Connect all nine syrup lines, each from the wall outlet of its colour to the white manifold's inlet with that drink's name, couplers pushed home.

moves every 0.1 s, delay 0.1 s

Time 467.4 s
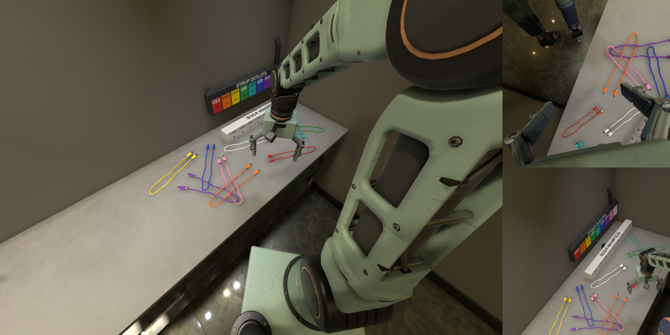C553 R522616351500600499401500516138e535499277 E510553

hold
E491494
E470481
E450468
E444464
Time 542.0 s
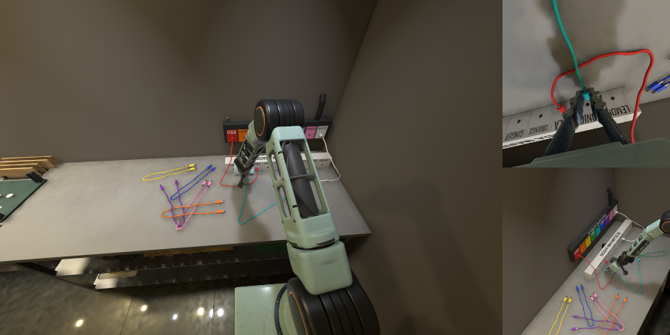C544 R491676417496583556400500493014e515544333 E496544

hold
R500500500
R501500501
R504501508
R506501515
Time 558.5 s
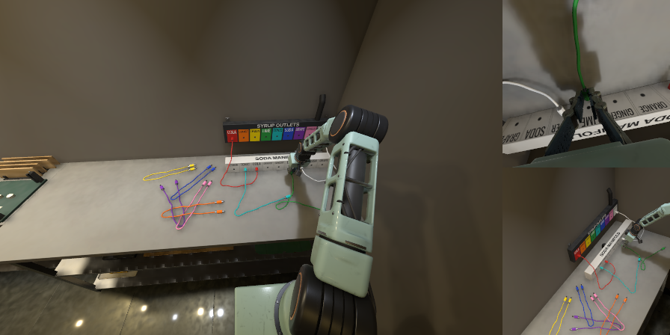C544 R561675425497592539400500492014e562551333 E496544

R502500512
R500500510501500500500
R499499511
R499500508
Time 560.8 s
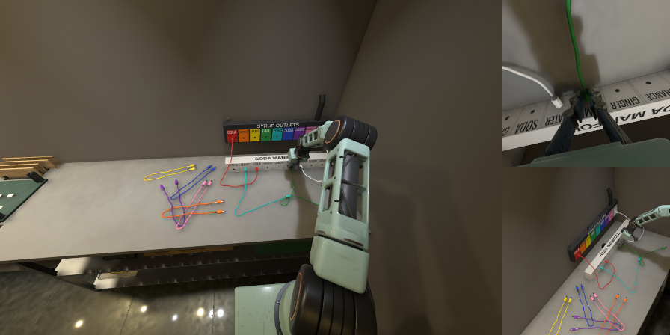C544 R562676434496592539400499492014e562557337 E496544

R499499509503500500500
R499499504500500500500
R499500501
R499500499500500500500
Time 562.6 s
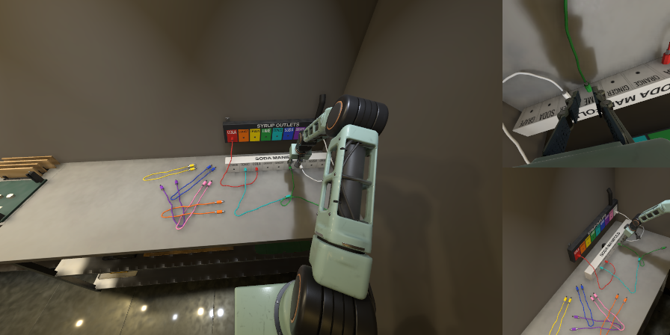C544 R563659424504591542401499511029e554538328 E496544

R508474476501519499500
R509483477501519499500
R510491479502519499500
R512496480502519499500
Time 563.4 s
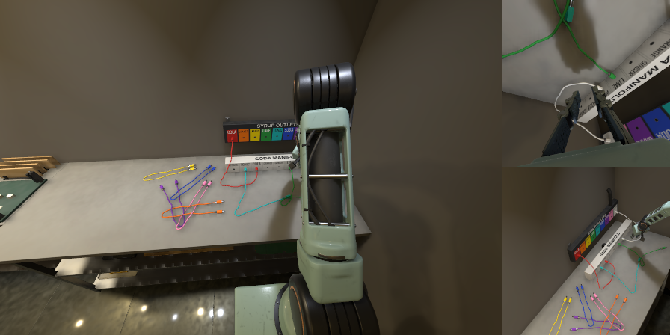C544 R572652405529588538422499563029e527526322 E496544

R512506480501519498500
R513505481501519498500
R513506481501519497500
R512506481501519497500
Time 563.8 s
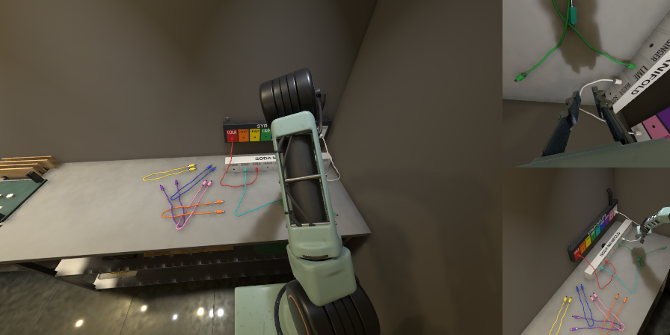C544 R578654397542586529443499582029e515531323 E496544

R512506480501520497500e478514505
R513506480501519497500e481515505
R513506479501519497500e481517506
R512506480501519498500e483517506
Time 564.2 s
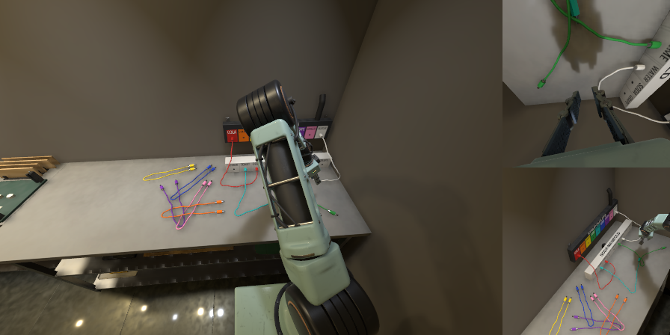C544 R583656388552584517469500595029e506537325 E496544

R512505480500519498500e486518507
R513506480500519497500e489519508
R512506481500519497500e492518509
R512506480500519498500e494518509
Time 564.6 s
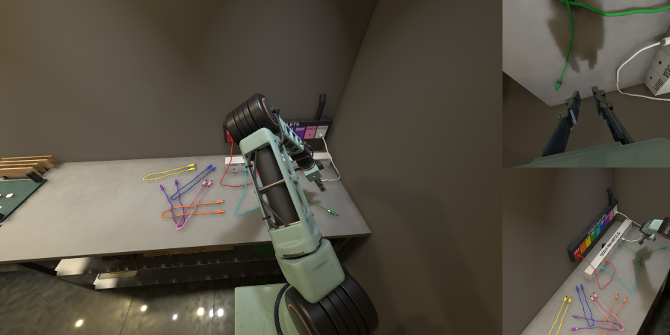C544 R588659379558582502497500600029e501544329 E496544

R512506480499519498500e497518509
R512506481499519497500
R512505480499519497500
R512506480499519498500
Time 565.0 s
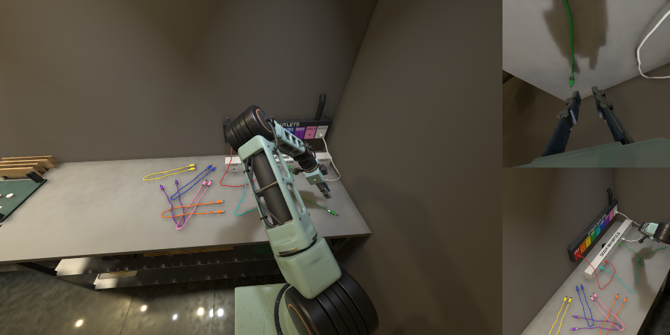C544 R594661370559579484526500596029e501552333 E496544

R511506481499518498500
R511507482499518498500
R508509486499515498500
R505510492499511498500
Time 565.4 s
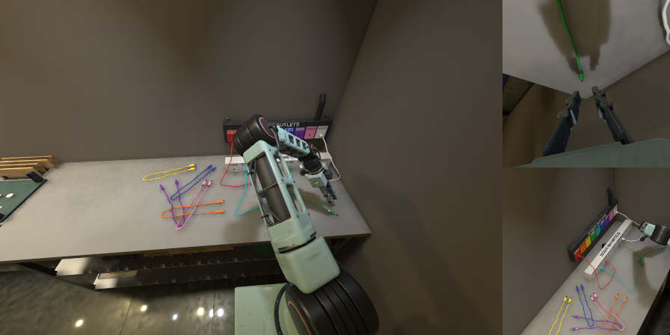C544 R598664363555577468550500586029e504560337 E496544

R502509496499507499500
R501504498500503500500
hold
hold
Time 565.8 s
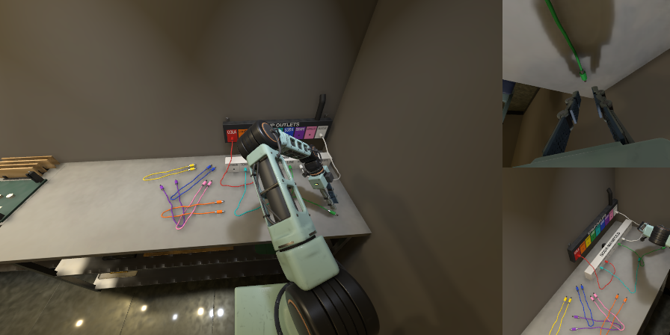C544 R599667362553577464556500583029e506563339 E496544

hold
R502512501500501500500
R504523500
R504527499
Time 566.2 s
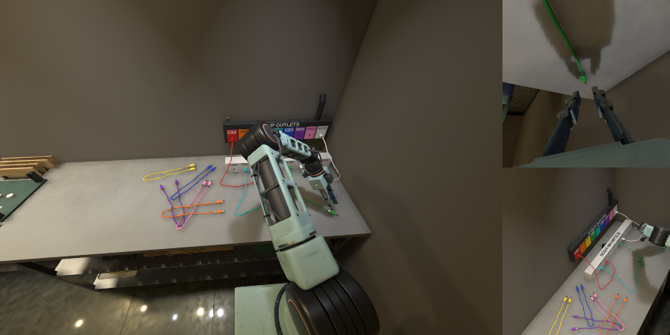C544 R600672362553577463557500582029e507567340 E496544

R502523500500500500500
R501519500
R500515501
R499508500
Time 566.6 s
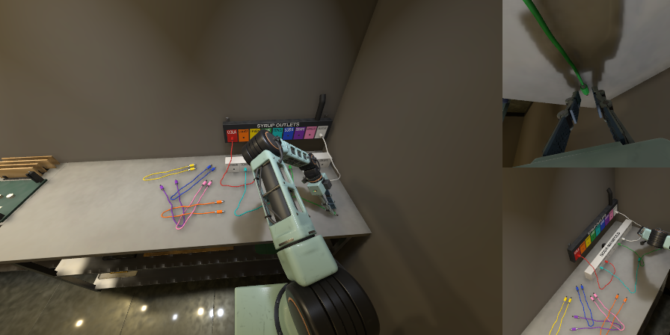C544 R600680362553576463557500582029e509573342 E496544

hold
R500500500
R500500500500500500471
hold
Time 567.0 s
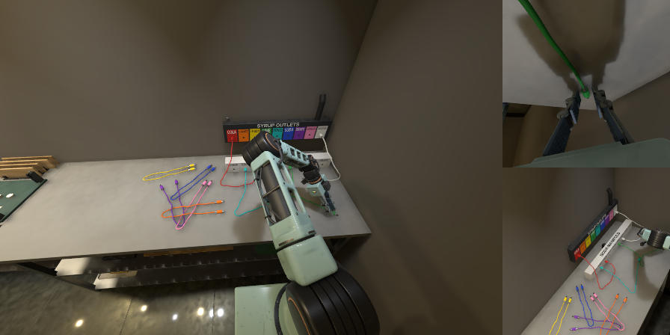C544 R600681362553577463557500582029e509573342 E496544

hold
hold
hold
hold
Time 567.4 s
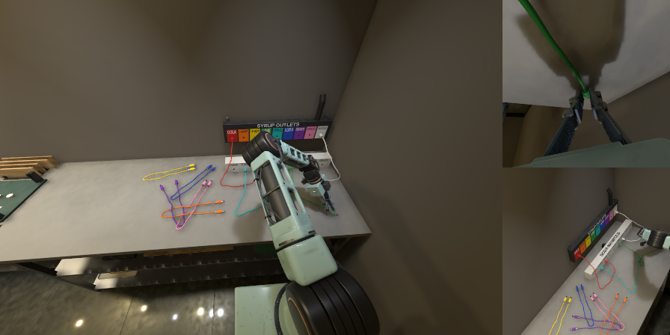C544 R600681362553577463557500582015e509573342 E496544

hold
hold
R500487500500498500500
R499472501500495500500
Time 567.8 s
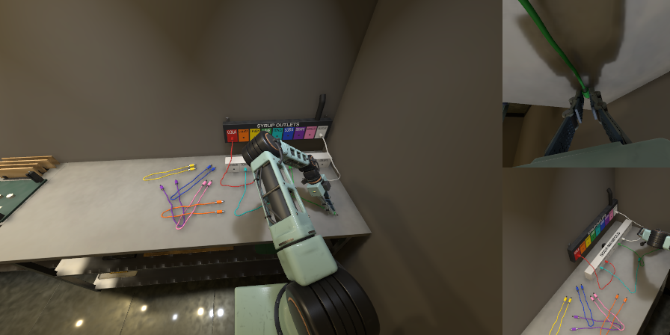C544 R600679361553576464556500583014e508572342 E496544

R494462507500490500500
R489459512500485500500
R485462516500482500500
R483466517500481500500
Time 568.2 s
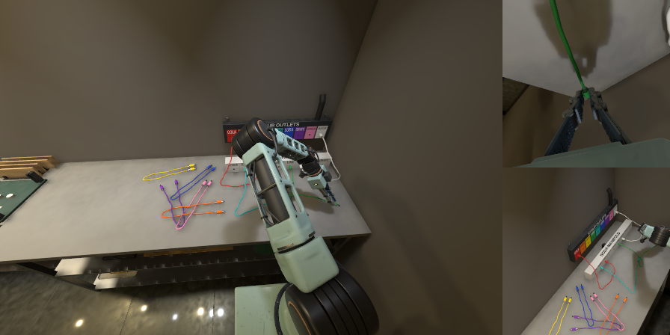C544 R596662366559577476538500593014e501557335 E496544

R483468519499481499500
R483469520499481499500
R482472521500481500500
R481474521500481500500
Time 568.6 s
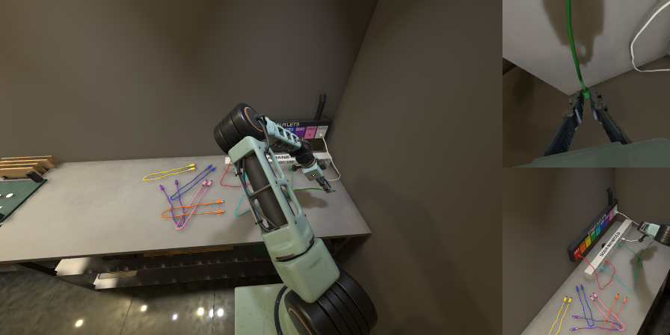C544 R588649375564577494509500600014e494545325 E496544

R480476522500481500500
R479480523500481500500
R478484525500481500500
R476487526500481500500
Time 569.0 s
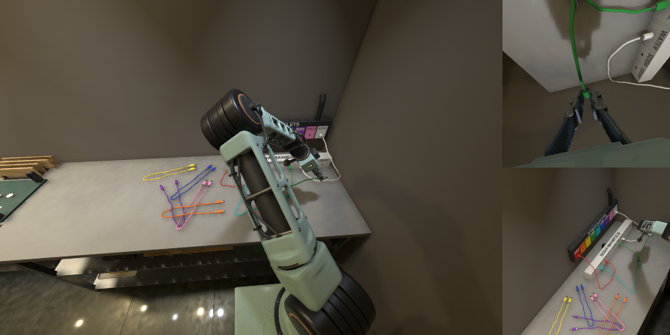C544 R579640385563577513480500598014e492536317 E496544

R475490527500481500500
R474492529500480500500
R474495530500481500500
R473498530500481500500
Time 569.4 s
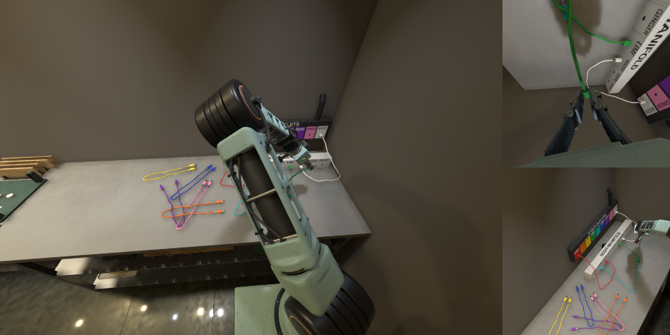C544 R568636398557577530453501588014e493531314 E496544

R472499530501481500500
R472499530501481500500
R471499531500480500500
R472500531500480500500
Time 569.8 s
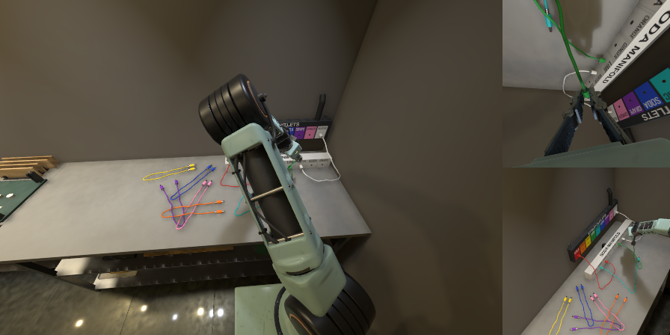C544 R555636411546576545430501571014e496529314 E496544

R472499531500480501500
R472498531500481501500
R472497530501481500500
R471497530501480500500
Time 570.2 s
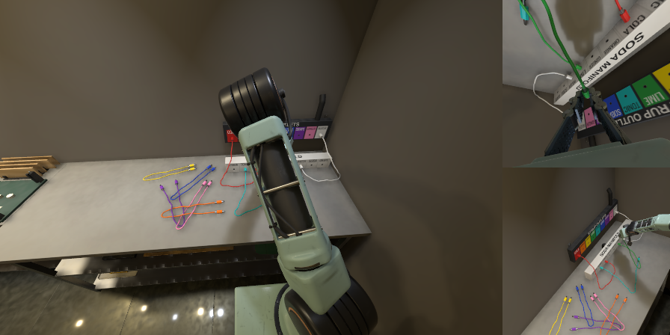C544 R543636424531576556412501548014e504528317 E496544

R472496530500480500500
R472495531500480500500
R473497531500481501500
R474500531500481501500
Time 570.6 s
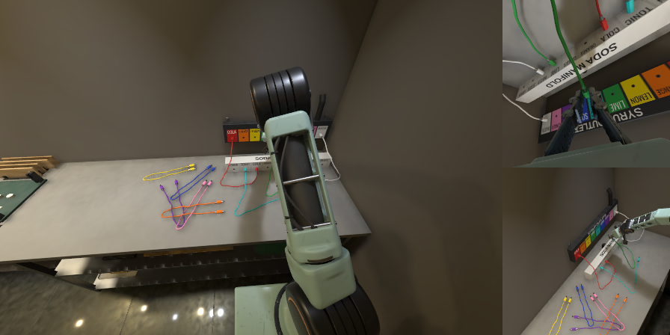C544 R531634438514577563402501521014e517528322 E496544

R479508532500481500500
R485515533500483500500
R492519528500487501500
R498517520501491501500
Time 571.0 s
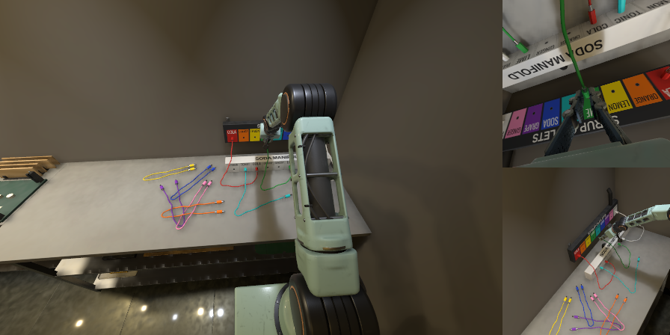C544 R524639451499577564400501497014e532538331 E496544

R500510510
R500505502500499500500
hold
R500501499
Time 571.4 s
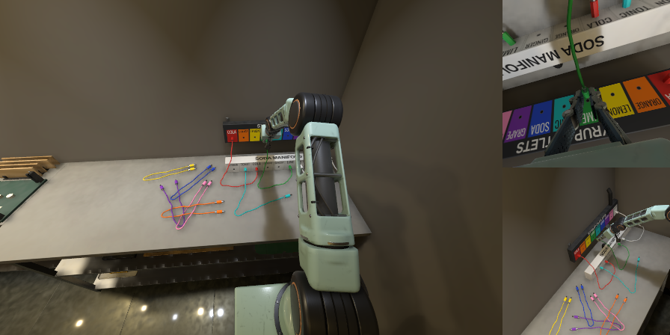C544 R524641454496576565400500493014e535541334 E496544

hold
hold
hold
R502500508499499500500
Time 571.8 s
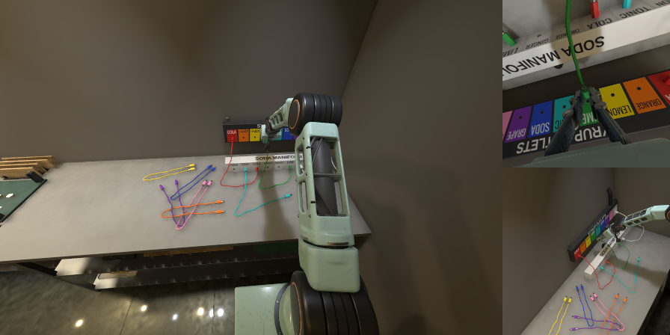C544 R524642454496576564400500494014e535541334 E496544

R504500515
R504501515499500501500
R501500510
R499499509501500500500
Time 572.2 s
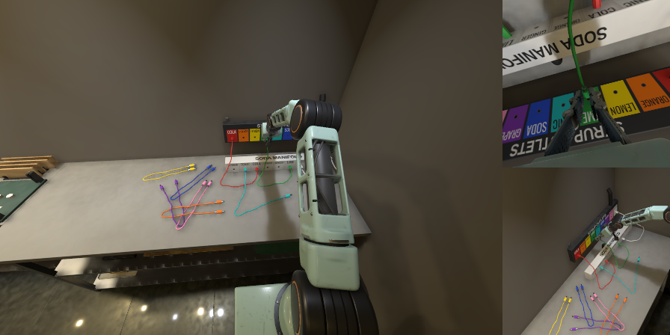C544 R525642459495577563400499493014e537547337 E496544

R499500510
R499499512501500500500
R499496514503500500500
R499496514
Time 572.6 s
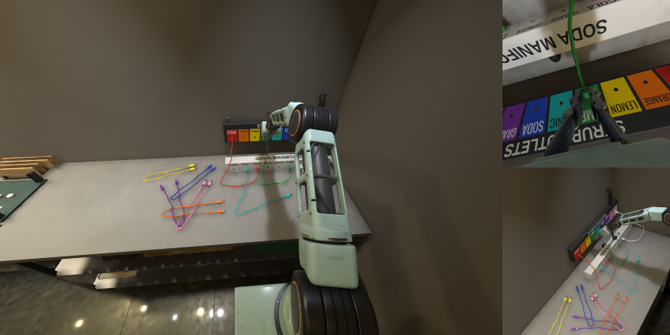C544 R525642463495578563400500493014e537550339 E496544

R498495516504500501500
R498495519505500501500
R498495519507500501500
R498495517
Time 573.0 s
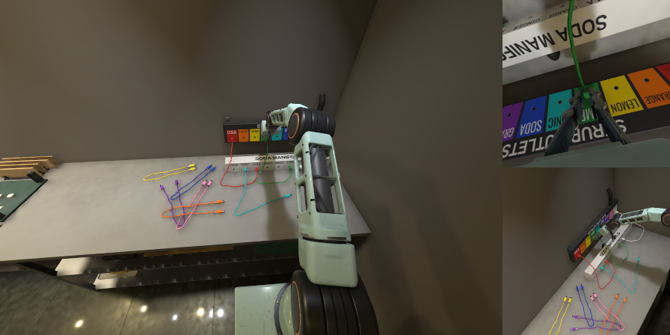C544 R524642465495577563400499493014e537553341 E496544

hold
hold
R498497516504500500500
R498498514503500500500
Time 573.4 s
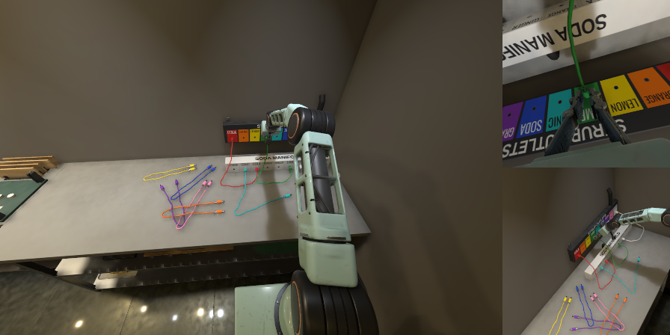C544 R524642465496578563400500493014e537553341 E496544

R499499509502500500500
R499499504500500500500
R500499501
R500499499500500500500
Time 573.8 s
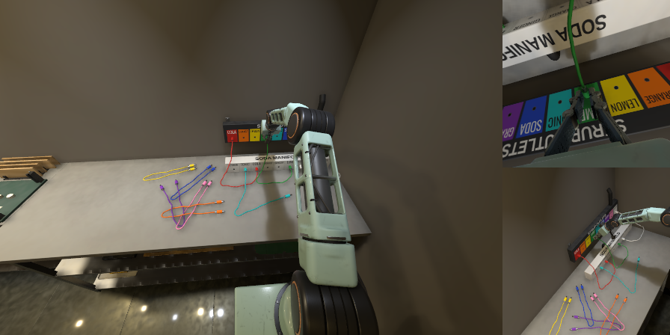C544 R525642463496579562400500494014e537552339 E496544

R500499498
hold
hold
R500499498499500500515
hold
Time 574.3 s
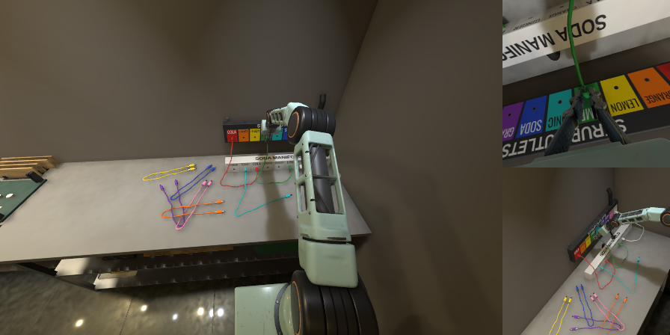C544 R525642463496578562400500494014e537552339 E496544

R500500499500500500500
R500501500
R500499498
R501491490500502500500
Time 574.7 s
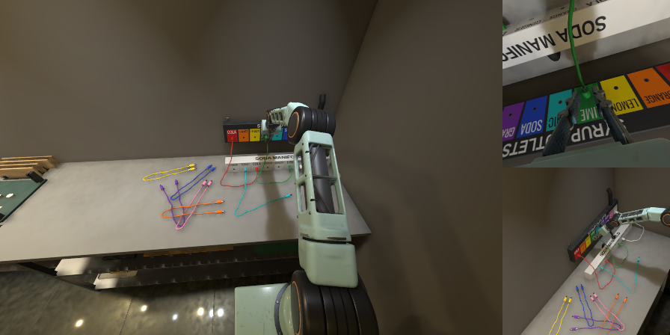C544 R525642463496579561400500493029e537551339 E496544

R502483481500505500500
R504480469500509500500
R508482461500513500500
R511489457500516500500
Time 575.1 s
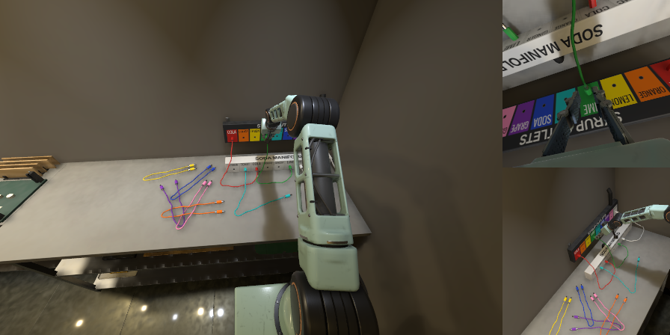C544 R526635453502578562400500503029e530536330 E496544

R513498458500518500500
R513505460500519500500
R513509460500520500500
R512512461500519499500
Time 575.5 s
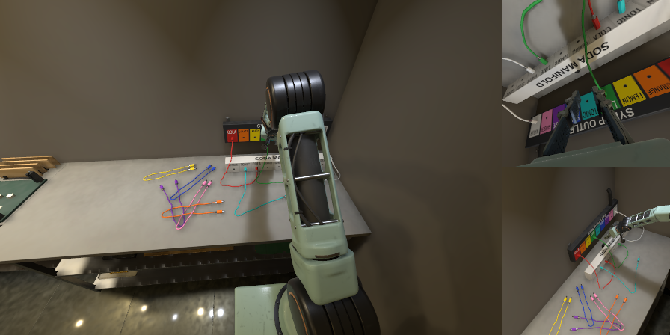C544 R531634435517578560404499529029e512527320 E496544

R512515461499519499500
R512517461499519499500
R512517462500519499500e463510489
R511519463500519499500
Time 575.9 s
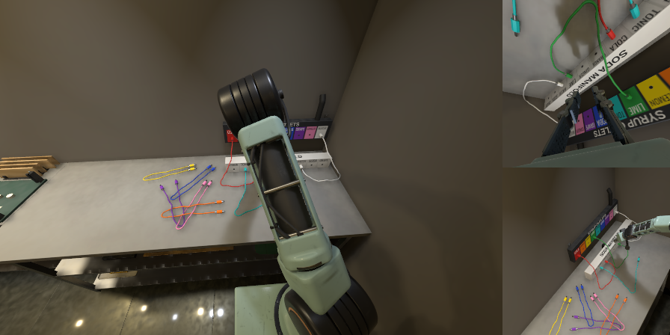C544 R537640418534578553416499554029e495529314 E496544

R511520463500519499500
R511521464500519499500
R511522464500519500500
R510524466500518500500
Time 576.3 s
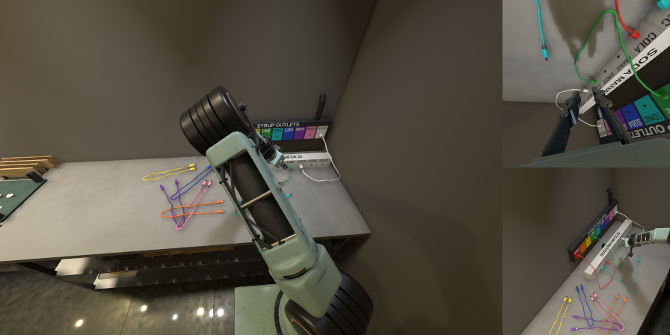C544 R542649402548577542435499576029e483537311 E496544

R509526468499518499500
R508528470499518499500
R508527474500516499500
R506524481500513500500
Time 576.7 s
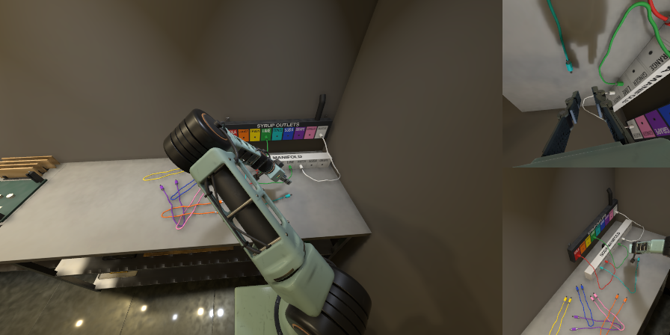C544 R546660388558577528457500590029e474547311 E496544

R503519489499509500500
R501510495
R500503499500501500500
hold
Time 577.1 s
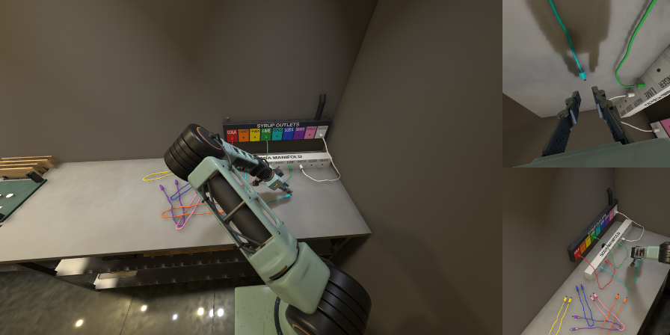C544 R547667384561576521467500594029e473552313 E496544

hold
R500512501500499500500
R500523501
R500527501500498500500
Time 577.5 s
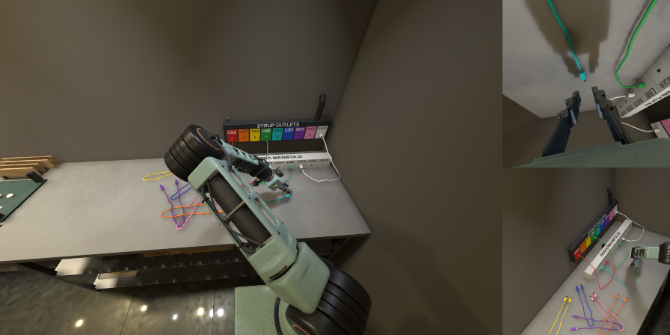C544 R547670384561576521467500594029e472555315 E496544

R500523501
R500518501
R500515500
R500509500
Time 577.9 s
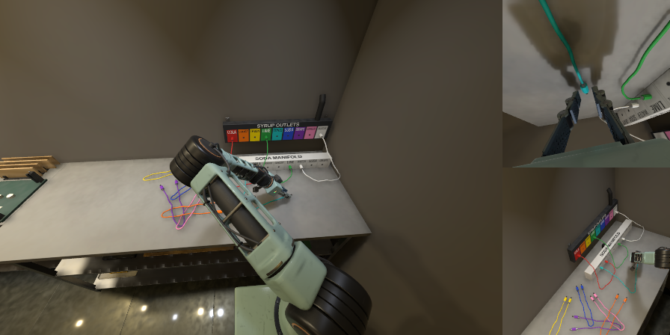C544 R547680384561576522465500594029e471562317 E496544

hold
hold
R500500500500500500470
hold
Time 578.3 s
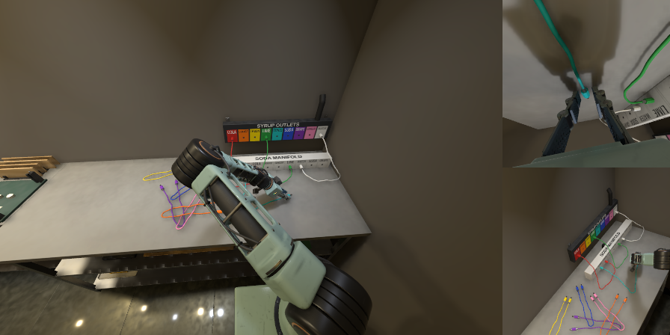C544 R547681384560576522465500594029e471563317 E496544

hold
hold
hold
hold
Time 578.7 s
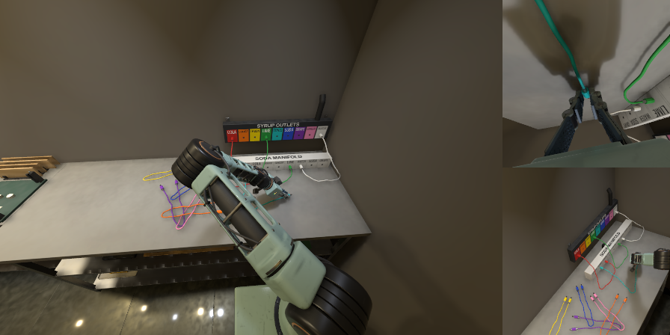C544 R547681384561576522465500594015e471563317 E496544

hold
hold
R500487500500498500500
R500473500500496500500
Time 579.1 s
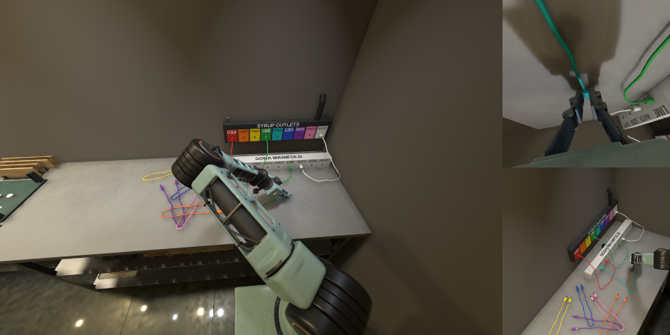C544 R547681384560576522465500594014e471561317 E496544

R499461504500492501500
R499455511500487500500
R499453516500483500500
R499455519500482499500
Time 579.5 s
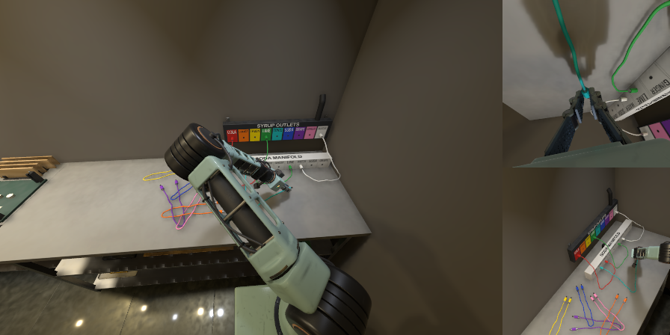C544 R547663387556577532451499587014e476544311 E496544

R499458521500482499500
R498461523500481500500
R498466526500481500500
R498471530500481500500
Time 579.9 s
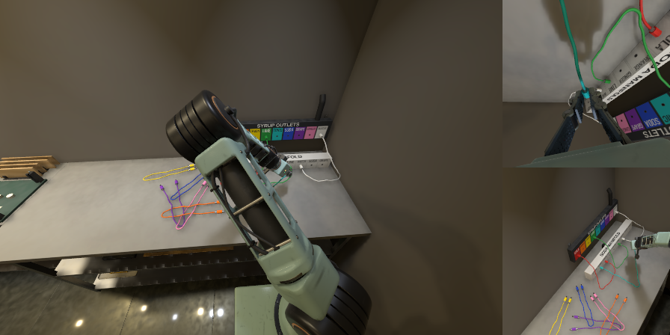C544 R546645397545577546428500570014e488529307 E496544

R497479534500482500500
R497484539500481500500
R497491543500481500500
R496495547501481500500
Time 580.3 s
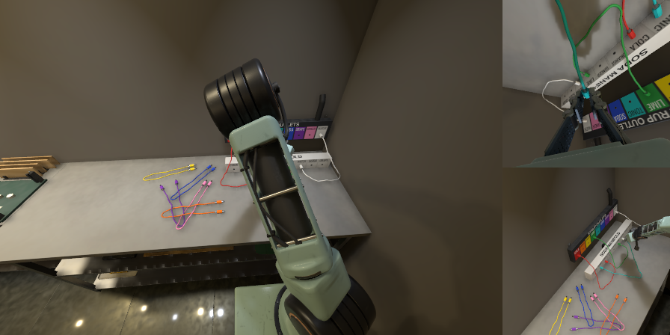C544 R545637413531577556412501547014e506523312 E496544

R495497548501481500500
R495497548500480500500
R496496548500480500500
R496497547501481501500
